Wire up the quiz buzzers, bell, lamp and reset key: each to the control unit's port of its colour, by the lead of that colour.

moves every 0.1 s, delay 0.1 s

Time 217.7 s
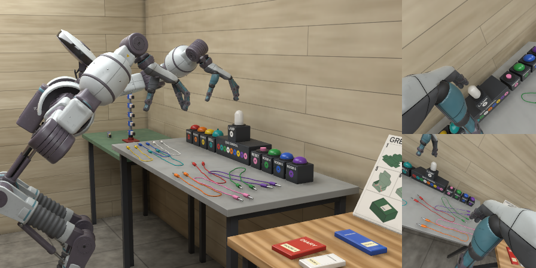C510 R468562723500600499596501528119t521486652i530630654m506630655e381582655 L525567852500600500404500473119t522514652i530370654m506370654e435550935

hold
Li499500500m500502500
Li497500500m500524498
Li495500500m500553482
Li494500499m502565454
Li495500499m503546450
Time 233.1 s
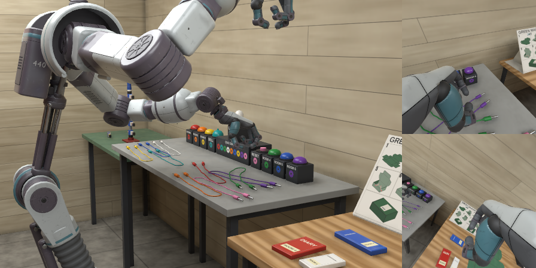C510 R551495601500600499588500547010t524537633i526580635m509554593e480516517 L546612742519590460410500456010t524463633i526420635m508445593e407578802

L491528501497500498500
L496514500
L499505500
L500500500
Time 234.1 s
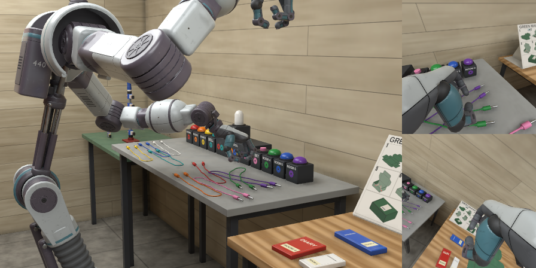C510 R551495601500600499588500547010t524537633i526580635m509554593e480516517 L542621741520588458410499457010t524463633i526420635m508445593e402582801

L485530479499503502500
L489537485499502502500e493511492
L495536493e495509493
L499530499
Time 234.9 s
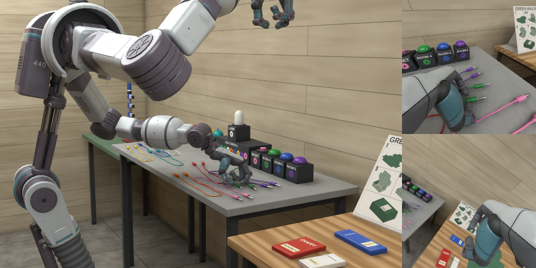C510 R551495601500600499588500547010t524537633i526580635m509554593e480516517 L537643734516588456409496460010t524463633i526421634m508445593e398589795

hold
hold
Lt500500501i500500502
Lt500499501
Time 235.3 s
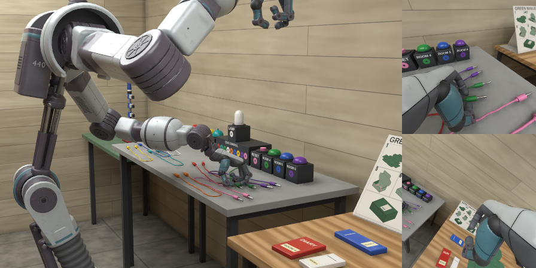C510 R550495601500600499588500547010t524537633i526580635m509554593e480516517 L537643734517588456408497460010t524463633i526421634m508445593e398590795

L500503500t500496501i500503501
L500502500t500497499i500502499m500500499
Lt500494498i501506498m500501496
L500501500t500492497i501508497
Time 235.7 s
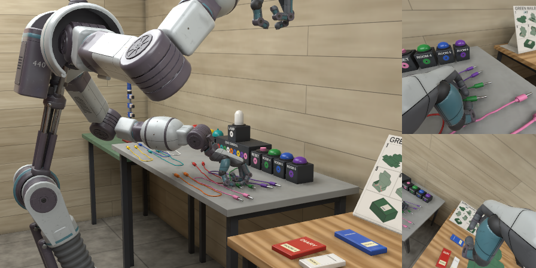C510 R551495601500600499588500547010t524537633i526580635m509554593e480516517 L537643734516588456409497460004t525459632i527423634m508446592e398590795

L500496500m500500496
L499489500t501495498i501506498m500500496
L500479500500500500500i501504499m500500496
L500471500501500499500t500498499i500502500m500500496
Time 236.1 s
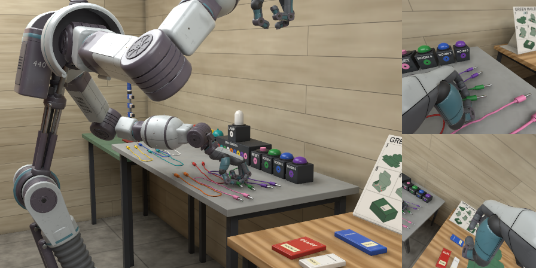C510 R551495601500600499588500547010t524537633i526580635m509554593e480516517 L537639734516588456409497460000t525456632i527427633m508446586e398589796

L500466500501500498500t500499500i500501500m500500496e503489510
L499464500t500498500i500502500m500500496
L500467500500501499500m500500496
L500474499500501499500m500499497
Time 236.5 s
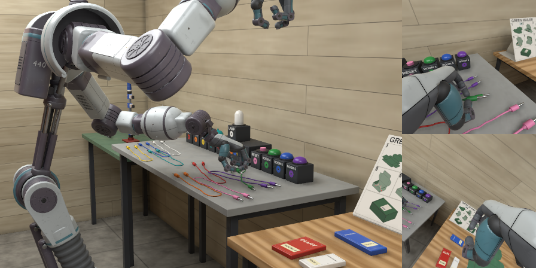C510 R551495601500600499588500547010t524537633i526580635m509554593e480516517 L537624734518588457408499460000t525456632i527427634m508446581e399584800

L500486500t500497499i501503499
Lm500499499
L500499500500500500500i500503499
hold
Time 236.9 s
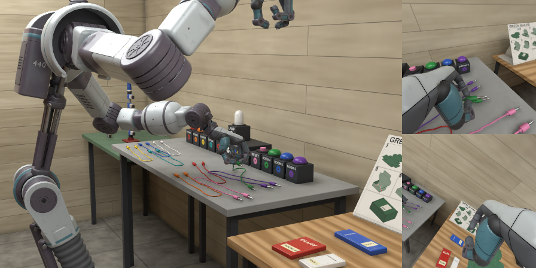C510 R551495601500600499588500547010t524537633i526580635m509554593e480516517 L537621734519588457408500460000t524456632i527427634m508445579e399584801

L500500501500499500500
L498500510500496501500
L495499520499491502500
L491498533499486503500
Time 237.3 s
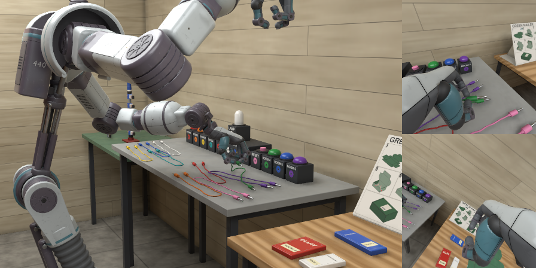C510 R551495601500600499588500547010t524537633i526580635m509554593e480516517 L536620738520588458411498454000t524456632i527427635m508445579e397584801

L489498541498483504500e484496507
L488497545498481505500e484494509
L489496547498481505500e485495508
L488498546498481505500t501496499i501504499e485497506
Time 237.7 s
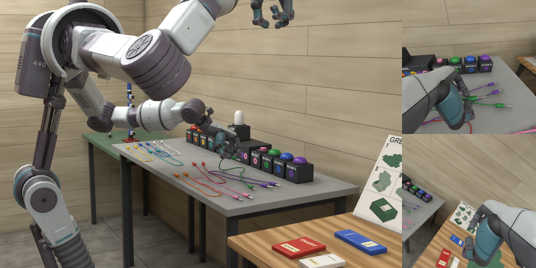C510 R550495601500600499588500547010t524537633i526580635m509554593e480516517 L532619756525588460426491433000t524456632i527427635m508445579e391582804

L488498546498480504500t501495498i501505498e486496506
L488496546497480503500t501494498e488496506
L488498546497480504500t501493497i501506497e489496506
L488498547497480504500t501494498i501505498
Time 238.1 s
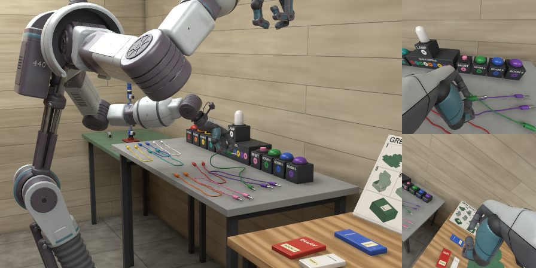C510 R551496601500600499588500547010t524537633i526580635m509554593e480516517 L526618775531588464448484416000t525455633i527428635m508445579e385581806

L489496547497481503500t500493497i501506497
L488498547496481503500i501507497
L488497546496480503500t501492496e493495505
L488497546496480502500t501491496i501508497e495494505
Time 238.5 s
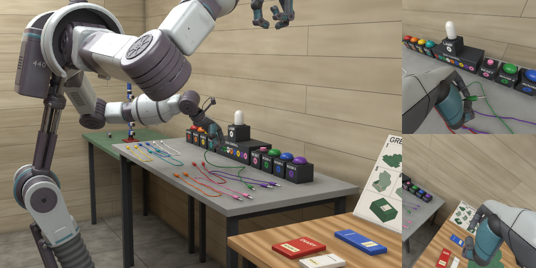C510 R551495601500600499588500547010t524537633i526580635m509554593e480516517 L522617795537587468474477406000t524455633i527428635m508445579e381579808

L489497546496480502500e495495505
L488498546495480502500t501493497i501507497e496496503
L488497546495481501500i501506497e497497503
L488498547496481501500t501494497i501505497e497497503
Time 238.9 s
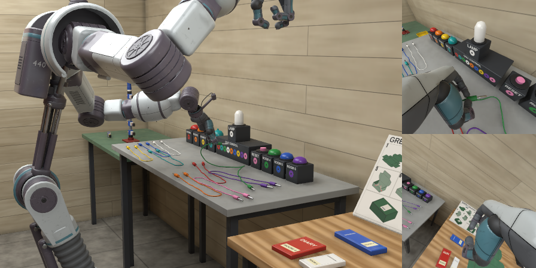C510 R551495601500600499588500547010t524537633i526580635m509554593e480516517 L518616812543586473499470405000t524455633i527428635m508445579e379577810

L488502546496480501500i501506497e499498502
L489502546496480500500t501492497i501507497
L488505546496480500500t501492496
L488510546496480499500t501491496i502508496
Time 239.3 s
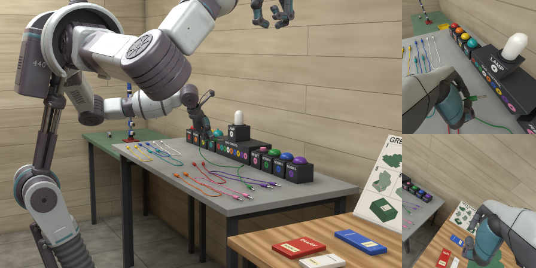C510 R551495601500600499588500547010t524537633i526580635m509554593e480516517 L513616832550584480525464410000t525455633i527428635m508445579e378576810

L490511546496481499500e503501499
L493516543496483499500e507501499
L498519539497485499500e512502497
L506525529498490499500e517505494
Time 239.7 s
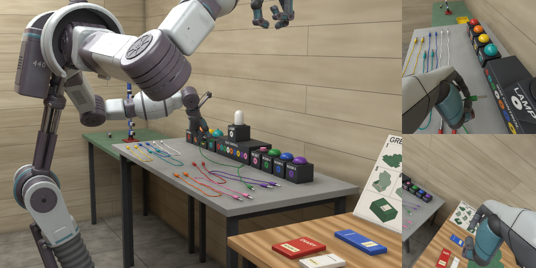C510 R550495601500600499588500547010t524537633i526580635m509554593e480516517 L509622851555582487546457422000t525455633i528428635m508445579e380577810

L514524521500494499500e521505493
L517523512
L515519508
L509511504
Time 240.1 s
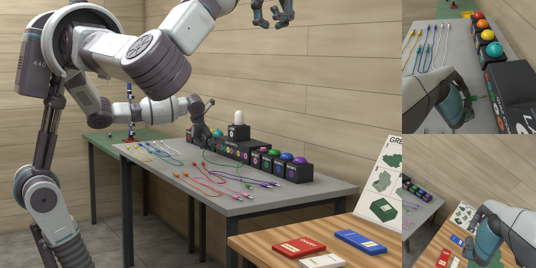C510 R551495601500600499588500547010t524537633i526580635m509554593e480516517 L514631859557582491552456427000t525455633i528428635m508445579e387579807

L504504501
Lt501492496i501507497
Lt501495497i500505498
Lt501496498i500504499
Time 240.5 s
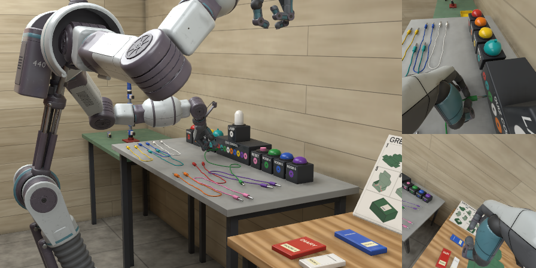C510 R550495601500600499588500547010t524537633i526580635m509554593e480515517 L516633860557582491552456427000t525455633i528428635m508445579e390579806

hold
hold
L503501501501501499500t500496498
L506502502501502499500
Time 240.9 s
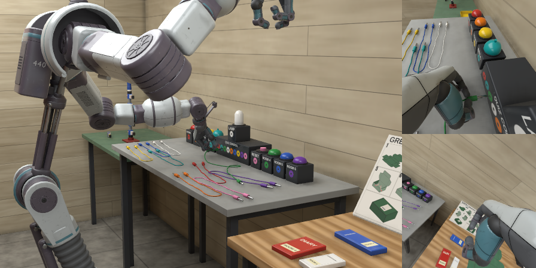C510 R551495601500600499588500547010t524537633i526580635m509554593e480516517 L516633860557582491551456426000t525455633i527427636m508445579e390580806

L508502503
L508500503
L505500502
hold
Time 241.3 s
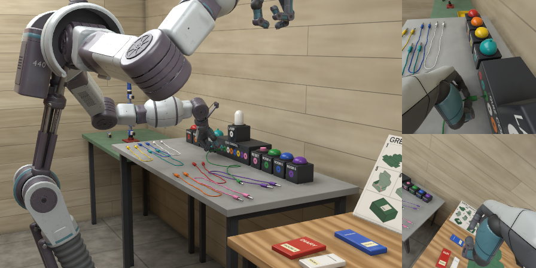C510 R551495601500600499588500547010t524537633i526580635m509554593e480516517 L519634861557582491550456425000t525455633i527427636m508445579e393579806

hold
L500499500500500499500
hold
hold
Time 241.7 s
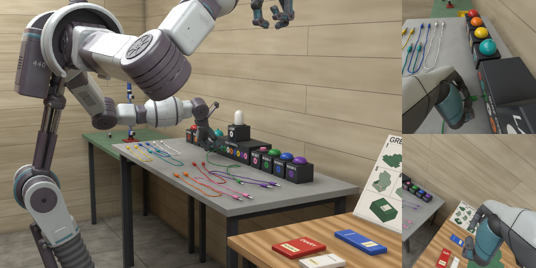C510 R551495601500600499588500547010t524537633i526580635m509554593e480516517 L519634861558581491550456425000t525455633i527427636m508445579e393579806

L500500500t501495498i501506497m500500501
Lt501491496i502509495
L504500502t501488494i502511493
L508500505i502511494
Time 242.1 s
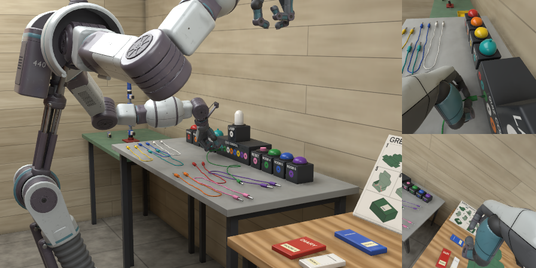C510 R551495601500600499588500547010t524537633i526580635m509554593e480516517 L520634862558581491550456425000t525455633i527428635m508445580e394579806

L511500506m500500499
L511501506
L512501506t502485493i502514493
L512500507t504483491i503516491
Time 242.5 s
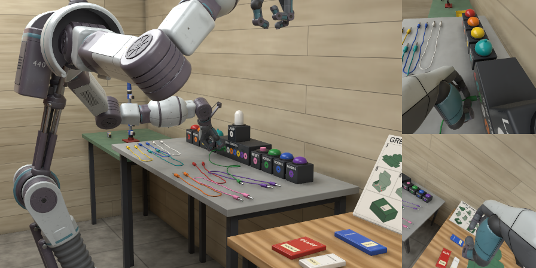C510 R550495601500600499588500547010t524537633i526580635m509554593e480516517 L523634864558581491550456425000t522455633i527428635m508445579e399578805

L513500507t506481490i504518489
L513501507t506479488i502521487
L510501505t507477487i501523485
Lt507475485i504524484
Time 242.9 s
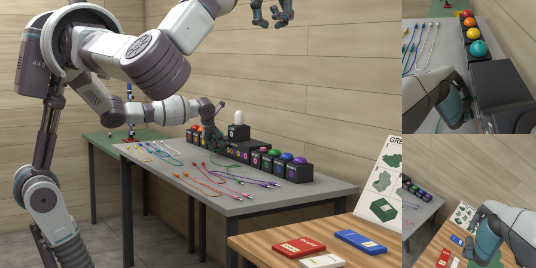C510 R550495601500600499588500547010t524537633i526580635m509554593e480515517 L527634866558581491550456425000t522454633i528428636m508445579e403577804

Lt506476486
hold
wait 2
L500502500
L497502499
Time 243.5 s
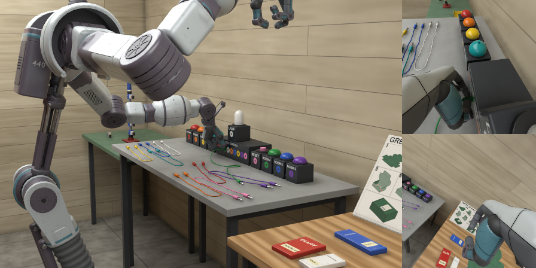C510 R550495601500600499588500547010t524537633i526580635m509554593e480516517 L527634866558581491550456425000t522454633i527428636m508445579e403577804

L497502499
Lt504481490i503519489
Lt501493497i501507497
Lt499500500i500499500
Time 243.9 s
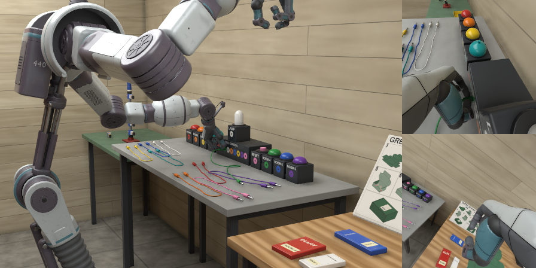C510 R551495601500600499588500547010t524537633i526580635m509554593e480516517 L527634866558581491549456425000t523454633i528428636m508445579e403578804

Lt500501500
L498502499i500498500
Lt500501500
Lt499503500i499497500
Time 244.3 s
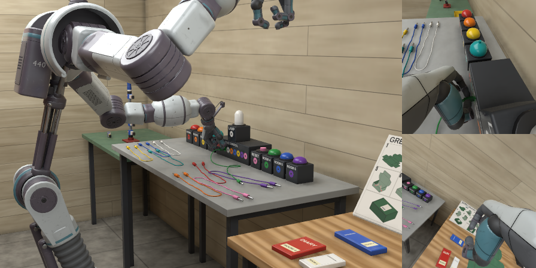C510 R551495601500600499588500547010t524537633i526580635m509554593e480516517 L527634865558581491550456425000t523456633i528426636m508445579e402578804

Lt500508500i499493499m500501504
L500500500t500509500m500501508
Lt501505500i499497500m500502509e499497503
L499498500t501501500i499500500m500500508
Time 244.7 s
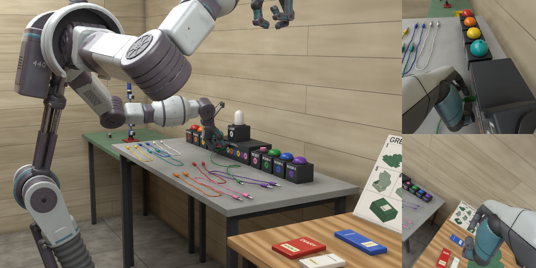C510 R551495601500600499588500547010t524537633i526580635m509554593e480516517 L527634865558581491550456425011t523464633i527420635m508446585e402577805

L495492502t501499500m500500506
L490486501501500501500m500499504
L484482498502500501500
L477482492503500502500
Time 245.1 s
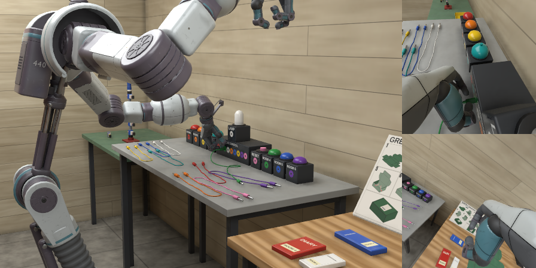C510 R551495601500600499588500547010t524537633i526580635m509554593e480516517 L524630866557582492550457425010t524464633i526420635m508446592e398577807

L470481488505500504500
L467481485506501505500
L472484487506501504500e471495509
L480489490504500503500
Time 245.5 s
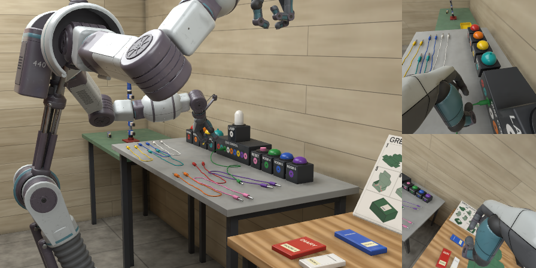C510 R551495601500600499588500547010t524537633i526580635m509554593e480516517 L511622861553585498552466422010t524464633i526420635m508446593e384576810

L490494495
hold
hold
hold
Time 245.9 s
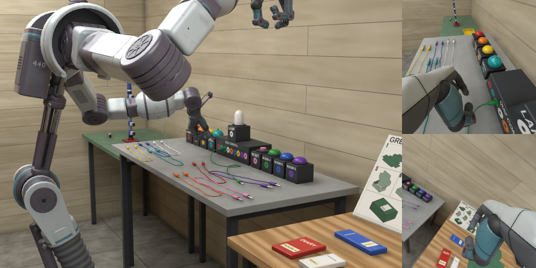C510 R551495601500600499588500547010t524537633i526580635m509554593e480516517 L508620859552586501553469421010t524464633i526420635m508446593e382575811

L502499493501505501500
L504498484502509501500
L507498475502514501500
L509497470502517501500
